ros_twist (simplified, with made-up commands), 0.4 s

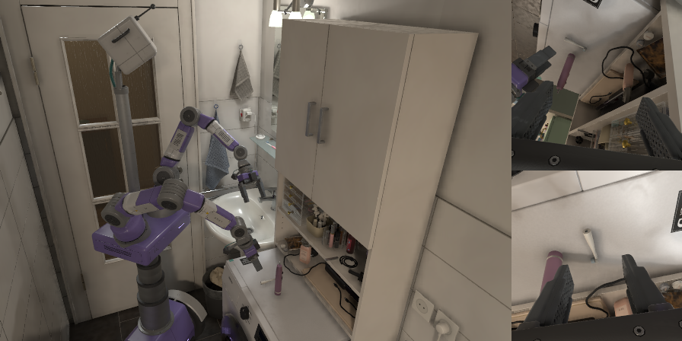R 584 -6 118, 28 27 -92, -66 75 2, 56. L 485 223 305, 49 -34 -80, 48 87 -8, 94. Camera 1013 -1198 1163, -31 85 -43, 93 36 2

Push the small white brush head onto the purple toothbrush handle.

right_twist: {linear: {x: 0.038, y: 0.005, z: -0.083}, angular: {x: 0.03, y: -0.07, z: 0.11}}
right_gripper: {position: 0.056}
left_twist: {linear: {x: 0.053, y: -0.056, z: -0.091}, angular: {x: -0.06, y: -0.14, z: -0.09}}
left_gripper: {position: 0.094}
